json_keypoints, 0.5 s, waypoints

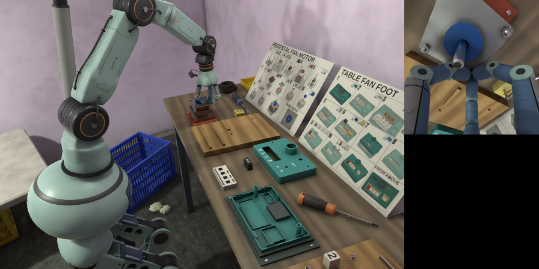R 442 244 83, 0 0 -100, 100 6 0, 6, tips 0 -11 133, 10 5 133, -9 6 133. Base. Camera 107 -934 633, 20 84 -50, 95 -29 -9
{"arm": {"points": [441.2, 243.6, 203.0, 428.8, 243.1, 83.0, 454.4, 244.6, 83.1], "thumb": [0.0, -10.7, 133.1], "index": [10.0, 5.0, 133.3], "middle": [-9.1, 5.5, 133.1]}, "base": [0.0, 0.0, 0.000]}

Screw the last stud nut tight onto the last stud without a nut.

{"arm": {"points": [441.5, 243.5, 202.0, 426.1, 239.2, 81.9, 457.6, 248.5, 82.0], "thumb": [0.0, -14.8, 133.1], "index": [13.0, 6.9, 133.2], "middle": [-12.1, 7.5, 132.9]}}
